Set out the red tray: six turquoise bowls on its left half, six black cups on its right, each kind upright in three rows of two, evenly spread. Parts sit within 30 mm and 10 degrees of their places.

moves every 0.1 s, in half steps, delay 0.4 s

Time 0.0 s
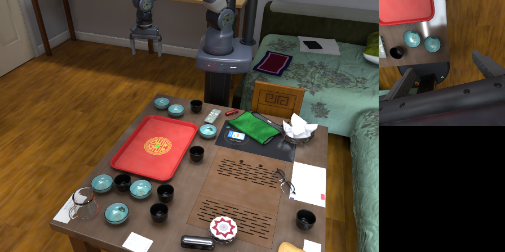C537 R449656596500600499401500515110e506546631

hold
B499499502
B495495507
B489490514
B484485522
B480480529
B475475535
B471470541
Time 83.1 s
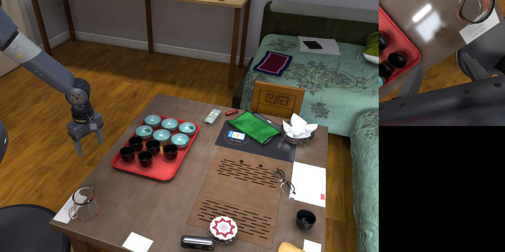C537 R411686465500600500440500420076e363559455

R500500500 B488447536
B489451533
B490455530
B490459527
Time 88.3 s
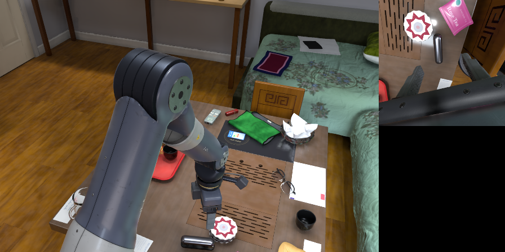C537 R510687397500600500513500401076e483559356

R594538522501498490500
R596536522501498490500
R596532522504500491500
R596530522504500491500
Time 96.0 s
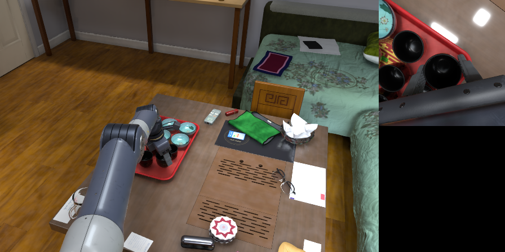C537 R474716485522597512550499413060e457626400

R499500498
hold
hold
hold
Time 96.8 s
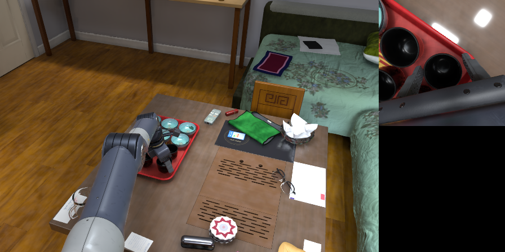C537 R474722485523597513550500414075e457632400

R495404458
R494414440
R491430428
R490446424
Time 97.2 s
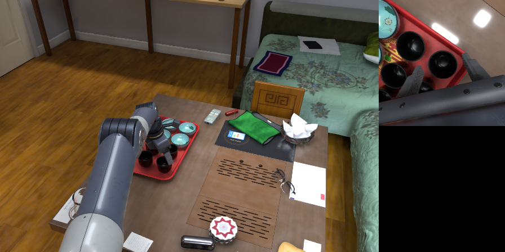C537 R474708484523596513551500414075e457620400

R491462433
R494476452
R499490475
R501496490
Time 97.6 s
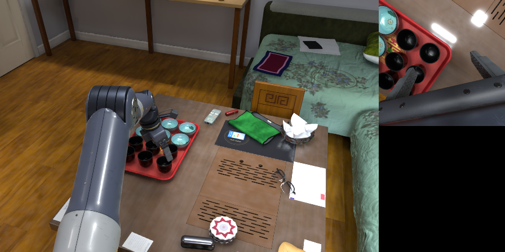C537 R472692471522597513551500414109e456594393

R501498497
hold
hold
hold
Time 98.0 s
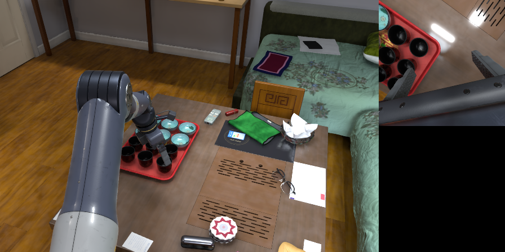C537 R471688463522597513551500414109e455582386

hold
hold
hold
hold
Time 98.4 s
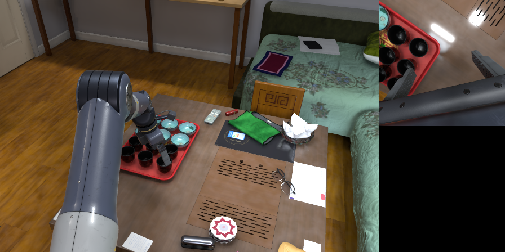C537 R471688463522597512550499414109e456582386

hold
hold
hold
hold
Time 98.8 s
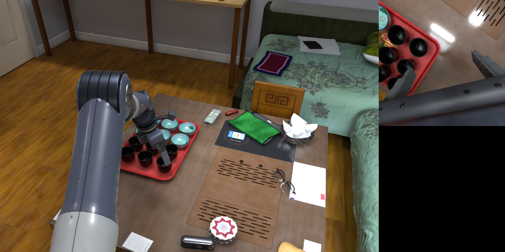C537 R471688463522597512550499414109e456582386

done
